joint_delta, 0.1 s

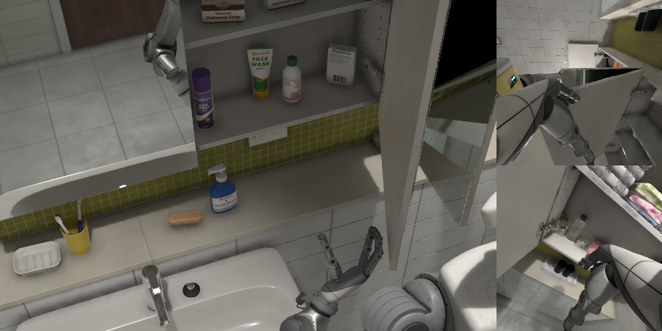R joints 90 75 -48 103 -97 93 -132, 574 -240 1403, 0 0 -100, 100 0 0, 104, tips 9 -10 133, 25 112 135, 7 113 135, -11 113 131. L joints -25 14 12 136 143 -56 143, 384 204 1202, 59 -10 80, 12 99 3, 103, tips 9 9 133, 25 -111 135, 6 -111 135, -12 -111 132. Torso joints 859. Camera -566 645 2489, 68 -16 -71, -25 -97 -3

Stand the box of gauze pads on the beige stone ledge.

L567547508491454526508490t500494501i500503501m500502500r500501500
